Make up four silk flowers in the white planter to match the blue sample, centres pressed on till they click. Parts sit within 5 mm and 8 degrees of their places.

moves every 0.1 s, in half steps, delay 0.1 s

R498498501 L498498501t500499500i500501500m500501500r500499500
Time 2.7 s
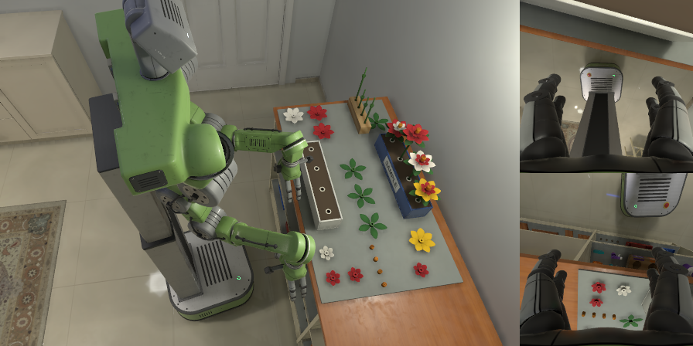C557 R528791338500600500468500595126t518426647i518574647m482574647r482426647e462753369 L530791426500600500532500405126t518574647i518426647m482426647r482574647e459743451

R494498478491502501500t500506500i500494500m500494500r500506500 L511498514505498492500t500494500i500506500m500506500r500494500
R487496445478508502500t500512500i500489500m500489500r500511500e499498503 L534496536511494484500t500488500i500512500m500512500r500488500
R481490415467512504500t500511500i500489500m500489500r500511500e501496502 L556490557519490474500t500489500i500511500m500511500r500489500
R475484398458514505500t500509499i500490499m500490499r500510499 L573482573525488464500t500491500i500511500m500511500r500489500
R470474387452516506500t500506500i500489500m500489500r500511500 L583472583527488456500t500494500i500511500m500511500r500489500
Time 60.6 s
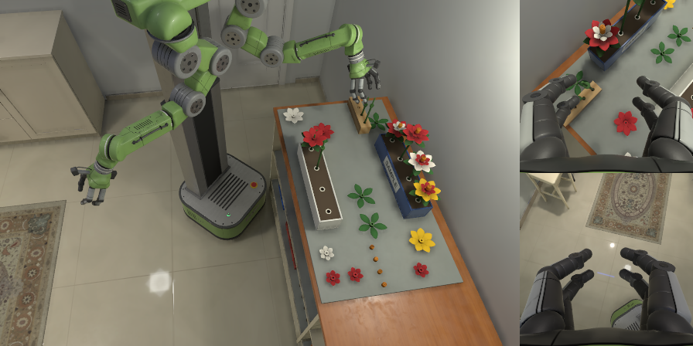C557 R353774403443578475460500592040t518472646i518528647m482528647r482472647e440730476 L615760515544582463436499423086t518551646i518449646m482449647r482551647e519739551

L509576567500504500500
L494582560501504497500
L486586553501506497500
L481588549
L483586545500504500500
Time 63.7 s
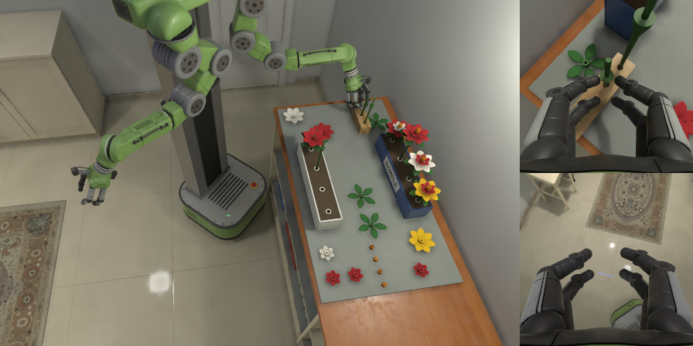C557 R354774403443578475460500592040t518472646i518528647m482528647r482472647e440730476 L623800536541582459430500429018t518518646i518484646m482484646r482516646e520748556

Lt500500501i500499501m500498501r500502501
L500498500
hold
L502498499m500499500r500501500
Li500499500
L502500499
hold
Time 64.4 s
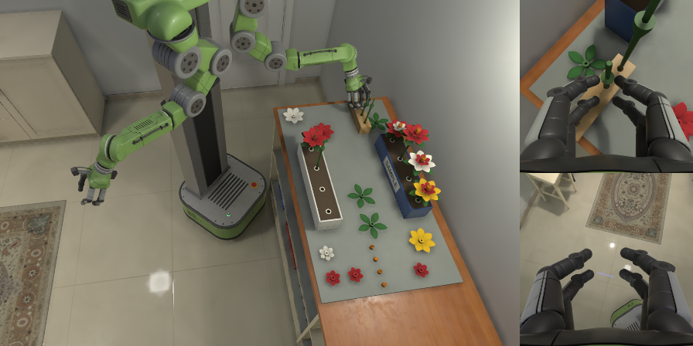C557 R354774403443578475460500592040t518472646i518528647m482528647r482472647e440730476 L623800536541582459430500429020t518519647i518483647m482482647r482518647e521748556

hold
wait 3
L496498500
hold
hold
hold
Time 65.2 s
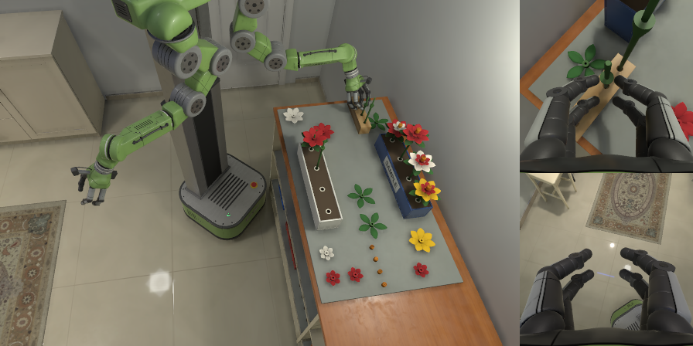C557 R354774403443578475460500592040t518472646i518528647m482528647r482472647e440730476 L623800536541582459430500429020t518519647i518482647m482482647r482518647e520748556

L500498500t500494500i500505500m500505500r500495500
L502498499
Lt500494500i500506500m500505500r500495500
L499500498t500494500i500506500m500506500r500494500
Lt500494500i500506500m500505500r500494500
Lt500499500i500501500m500506500r500494500
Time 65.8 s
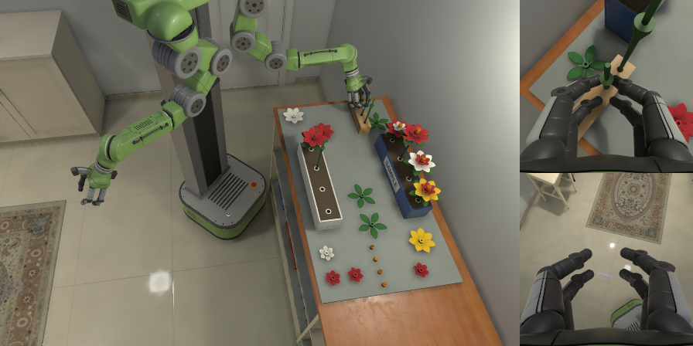C557 R354774403443578475460500592040t518472646i518528647m482528647r482472647e440730476 L623800536541582459430500429008t518512647i518487647m482488647r482512647e521748556

Lt500500499i500500499m500506500r500494500
L498496501t500495498i500506497m500503498r500497498
L498482501t500491497i500512496m500507496r500493496
L498462501t500488495i500516493m500512493r500488493
L498438501
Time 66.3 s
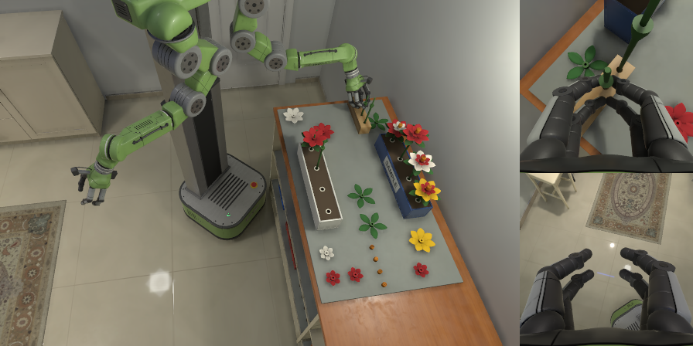C557 R354774403443578475460500592040t518472646i518528647m482528647r482472647e440730476 L623799536541582459430500429003t518508647i518490647m482493646r482506646e521748556

L496418498t500491496i500513495m500509496r500491496
L486408485500502500500t500495498i500508497m500507497r500492497
L475406471500506500500t500494497i500509496m500509496r500491496
L465406463500506500500t500493497i500511495m500510495r500489495
L462406457498508501500m500511495e491476494
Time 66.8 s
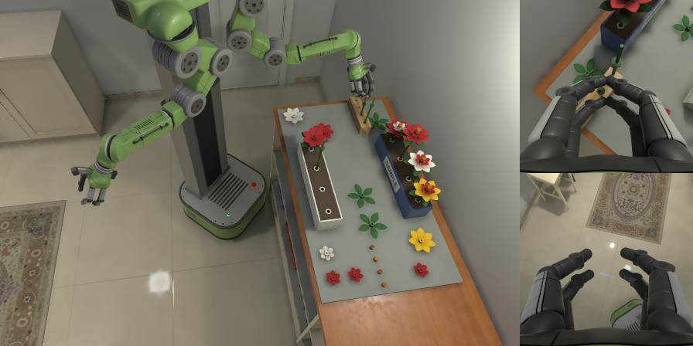C557 R354774403443578475460500592040t518472646i518528647m482528647r482472647e440730476 L621778533541582459429501430000t518505646i518494646m482494646r482506646e520743555

L462408453499508503500e498478492
L463414448499508503500
L462430434500508500500t500498499i500503499m500503499r500497499
L463450420500510500500t500499499i500502499m500502499r500498499
L464478407498508501500
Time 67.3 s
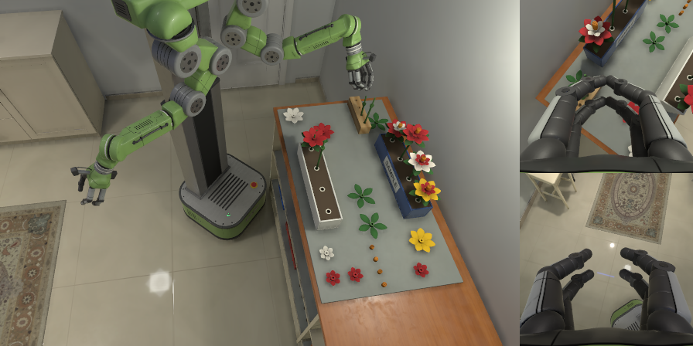C557 R354774403443578475460500592040t518472646i518528647m482528647r482472647e440730476 L612757521539582457425500434000t518505646i518494646m482494645r482506646e517737553

L468500402498508501500
L471514398498508501500
L473518399498508501500
L476516400498508501500
L478512399500508500500
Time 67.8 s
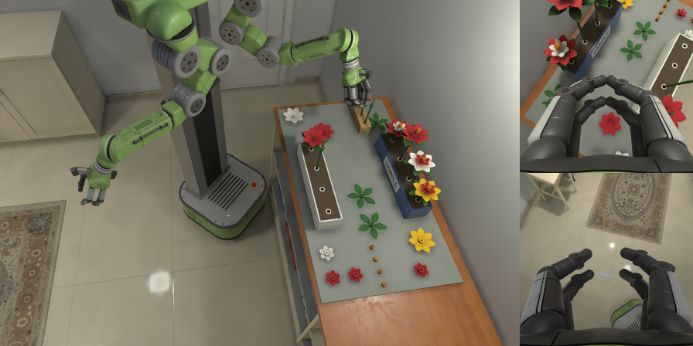C557 R354774403443578475460500592040t518472646i518528647m482528647r482472647e440730476 L602755492535582454420500440000t518506646i518493646m482493646r482506646e516736547

L478506399499508498500i500503499
L475506398497508499500e516502465
Re500502500 L469508399498508501500e512504462
L462514404500506500500
L459518406499506498500
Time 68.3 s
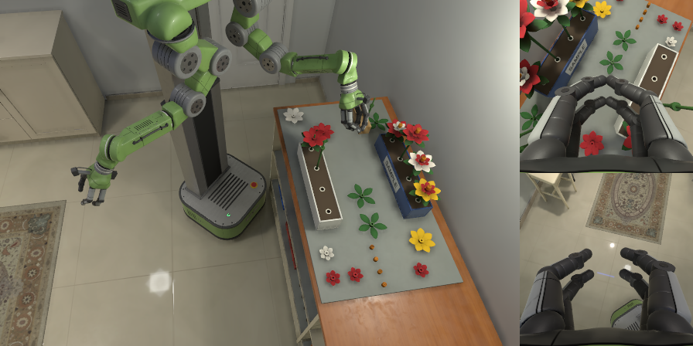C557 R354774403443578475460500592040t518472646i518528647m482528647r482472647e440730476 L596758465531582452416500446000t518506646i518493646m482493646r482506646e520736538

L458524408497506499500
L456524410498506501500
L456526410t500497499
L458528408499504498500
L458530408499506498500
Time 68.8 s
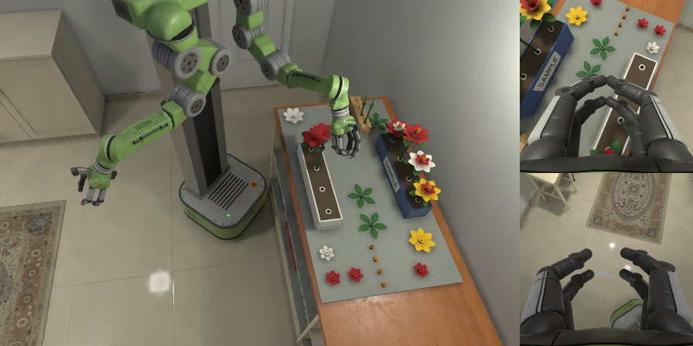C557 R354774403443578475460500592040t518472646i518528647m482528647r482472647e440730476 L585764439529582451414500449000t518506646i518493646m482493646r482506646e520736527

L459532410497510499500i500504499m500504499r500496499
L458534413497512499500m500503499r500497499
L461534421498512501500
L464534430498512501500
L474532450497508499500
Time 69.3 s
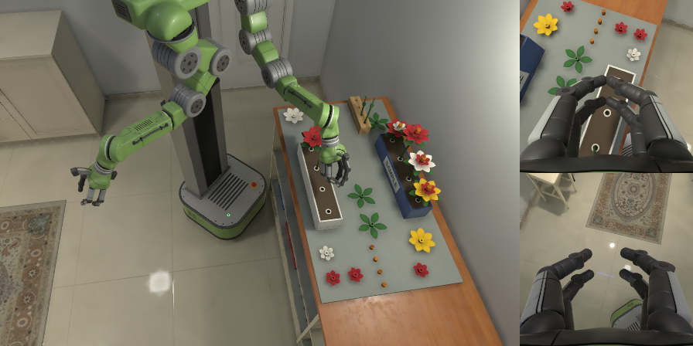C557 R354774403443578475460500592040t518472646i518528647m482528647r482472647e440730476 L573773415524582449410500457000t518506646i518493646m482493646r482506646e521733514

L485528472499504498500i500503498
L494516490
hold
Lt500498499i500503499
hold
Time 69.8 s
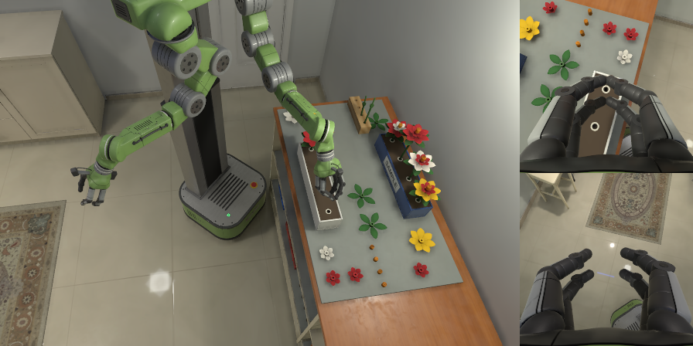C557 R354774403443578475460500592040t518472646i518528647m482528647r482472647e440730476 L569779407523582448408500461000t518506646i518493646m482493646r482506646e521733509

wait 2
Lr500496498
L500498504
hold
Lt500497499i500504498
hold
Li500504499
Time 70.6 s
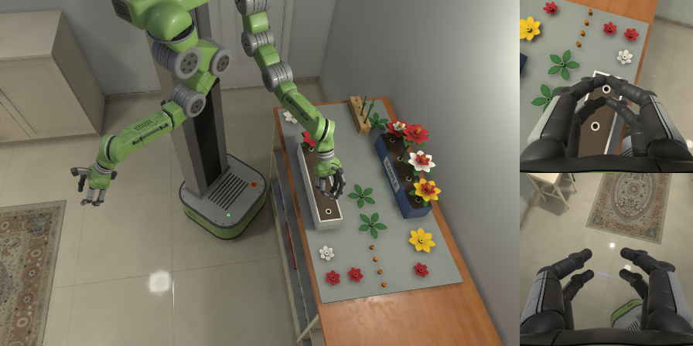C557 R354774403443578475460500592040t518472646i518528647m482528647r482472647e440730476 L570779407523582447408500461000t518506646i518493646m482493646r482506646e521733509

L503492512t500499499i500502499m500502499r500498499
L510480531498498501500t500506500i500495500m500495500r500505500
L519468554498494501500t500512501i500489501m500489501r500512501
L526458573500490500500t500514501i500487501m500487501r500514501
L533456585500490500500i500490501
L537458590500490500500t500504500e497510549
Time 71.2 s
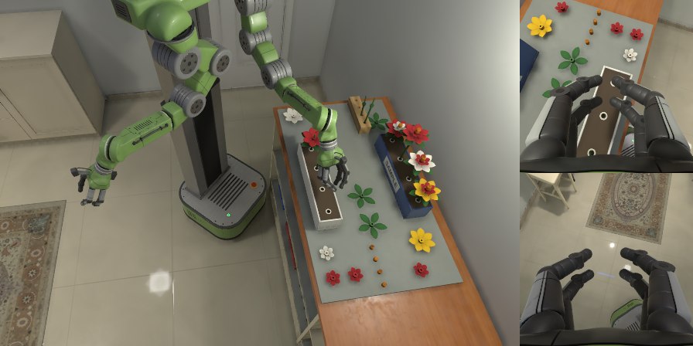C557 R354774403443578475460500592040t518472646i518528647m482528647r482472647e440730476 L573773417525582448410500457017t518517647i518484646m482484647r482516647e520734516

L541464594502490499500e498510546
L547472596503492501500e501506544
L548484597501492502500e501508544
L546492598
L541496601502496499500
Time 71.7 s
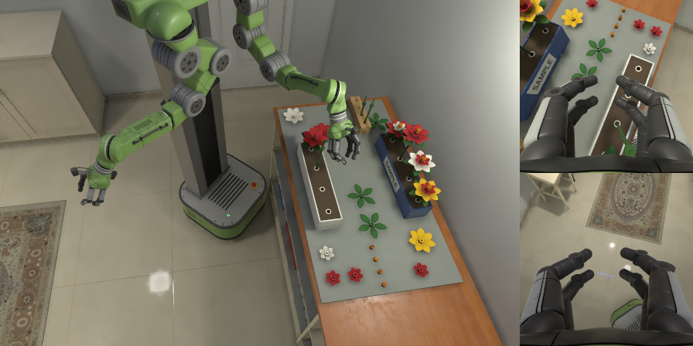C557 R354774403443578475460500592040t518472646i518528647m482528647r482472647e440730476 L584765438528581449413500451026t518521647i518479647m482479647r482521647e519737529

L536500605502496499500
L534506606
L534508606501496502500
L533510604501496502500
L532510602500494500500
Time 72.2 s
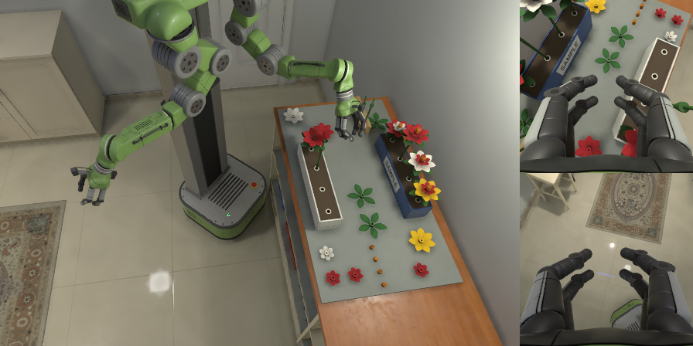C557 R354774403443578475460500592040t518472646i518528647m482528647r482472647e440730476 L595766468530582451415500447026t518521647i518479647m482479647r482521647e516740541

L533512604502494499500
L535512603502494499500
L534512601500494500500
L532510602500494500500
L529510604502494499500
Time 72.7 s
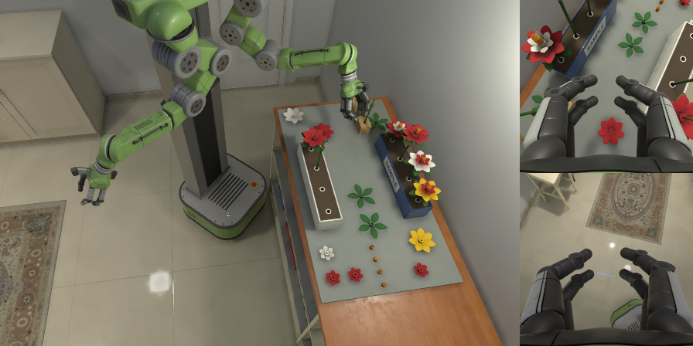C557 R354774403443578475460500592040t518472646i518528647m482528647r482472647e440730476 L604769495533581452418500443026t518521647i518479647m482479647r482521647e514741549

Re500498500 L526510604503492501500e504508518
L522514604501492502500
L517520604500494500500
L515536597502492499500
L513556583502490499500
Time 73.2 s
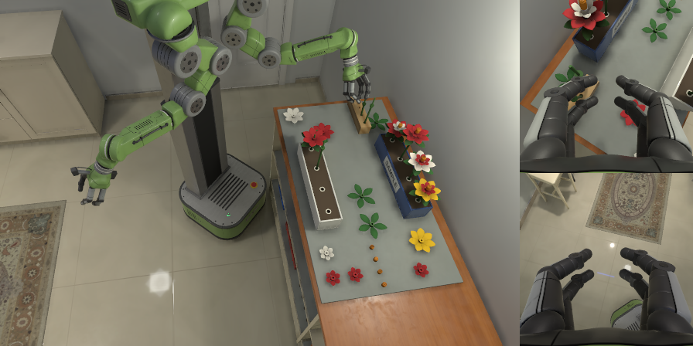C557 R354774403443578475460500592040t518472646i518528647m482528647r482472647e440730476 L611772520535582454421499439026t518521647i518479647m482479647r482521647e515742554

L511576568502488499500
L510590555502488499500
L517588536502488499500
L531578512500490500500
L537554491502492499500
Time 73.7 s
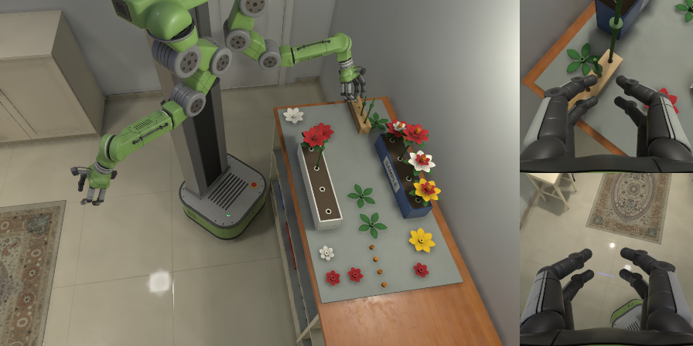C557 R354774403443578475460500592040t518472646i518528647m482528647r482472647e440730476 L615793540539582458427499431026t518521647i518479647m482479647r482521647e514747557

L536526478
L526506477502498499500
hold
hold
hold
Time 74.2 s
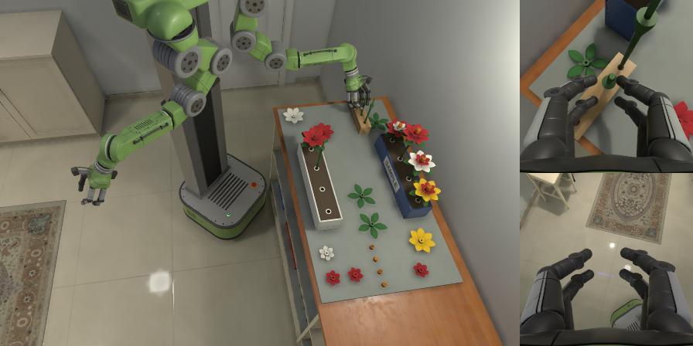C557 R354774403443578475460500592040t518472646i518528647m482528647r482472647e440730476 L623800537541582460430500429026t518521647i518479647m482479647r482521647e520748556

hold
hold
L499498498
hold
hold
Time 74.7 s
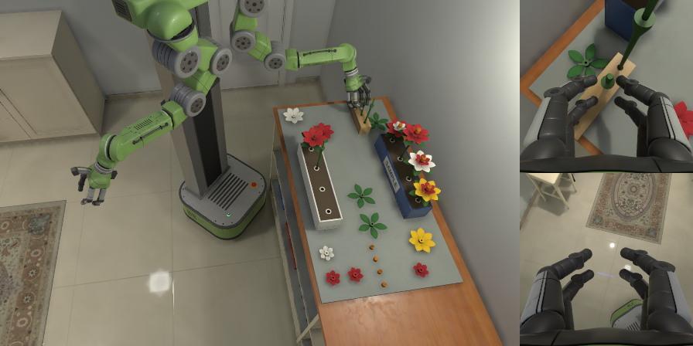C557 R354774403443578475460500592040t518472646i518528647m482528647r482472647e440730476 L623800536541582460430500429026t518521647i518479647m482479647r482521647e520748556

hold
L496498500t500494500i500506500m500506500r500494500
L494498501
Lt500494500i500506500m500506500r500494500
Lt500494500i500506500m500506500r500494500
L498500501t500494500i500506500m500506500r500494500
